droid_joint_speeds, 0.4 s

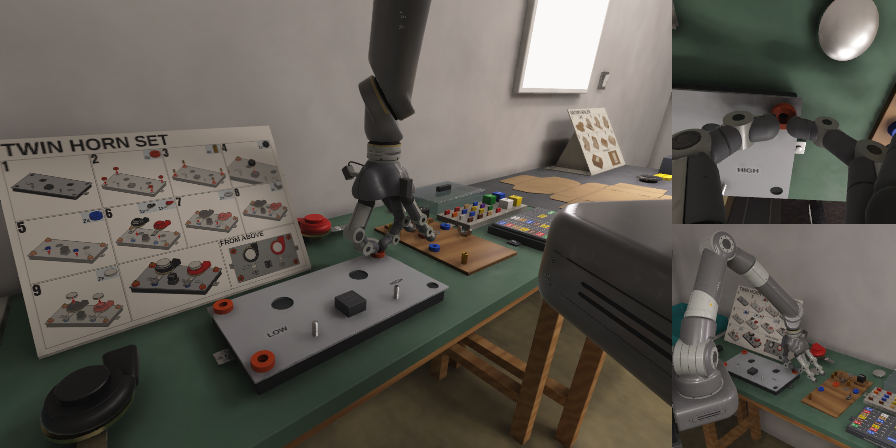R joints -61 42 -39 115 32 44 41, 487 232 43, 0 0 -100, 52 -85 0, 6, tips 0 -17 157, 30 123 159, 0 12 160, -30 120 161. Torso joints 759. Camera -110 383 327, 93 -10 -36, -11 -99 0

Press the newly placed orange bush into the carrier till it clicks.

[0.03, 0.04, 0.04, -0.01, 0.04, -0.03, -0.01, 0.96, 0.000, 0.000, 0.000, 0.000, 0.000, 0.000, 0.000, 0.000, 0.000, 0.000, 0.003, -0.001, 0.000]
